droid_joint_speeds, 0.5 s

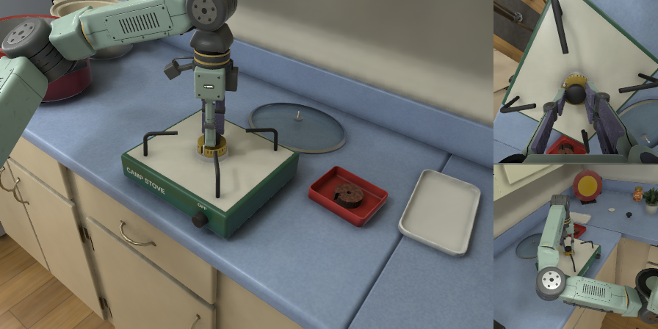R joints -39 107 68 98 69 108 167, 680 -108 121, 0 0 -100, 79 61 -1, 32. Torso joints 619. Base. Camera 197 -583 575, 62 49 -62, 65 -76 6

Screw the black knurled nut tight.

[0.00, 0.01, 0.00, 0.00, 0.00, 0.01, 0.01, 0.61, 0.000, 0.000, 0.000, 0.000]
